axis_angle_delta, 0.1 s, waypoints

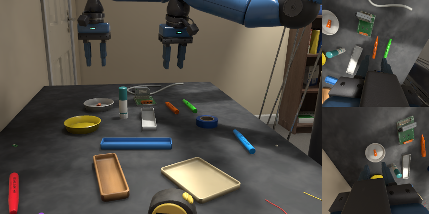R 654 -155 157, 0 1 -100, -100 8 0, 36. L 411 -104 156, 3 -19 -98, -99 -17 0, 36. Base. Camera 576 853 316, -12 -95 -30, -99 13 1

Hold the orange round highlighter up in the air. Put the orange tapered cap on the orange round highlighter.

right position: -0.1 0.0 -4.5; rotation: -0.09 -0.16 0.98 0.6
left position: 0.0 0.0 -4.5
base: 0.0 0.0 0.0
